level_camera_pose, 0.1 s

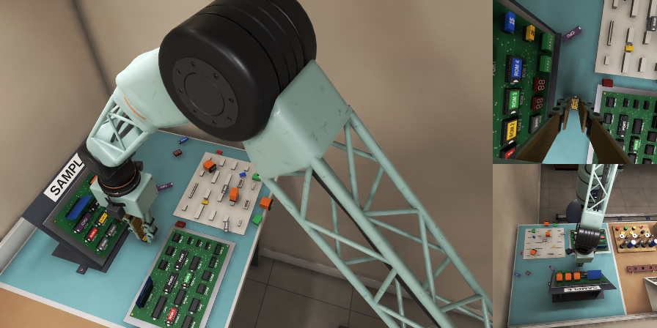R -288 879 480, 0 100 0, 95 0 -32, 20. Camera 907, -1 77 64, 100 1 0
R428720370500600500595500468020

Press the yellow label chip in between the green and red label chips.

hold
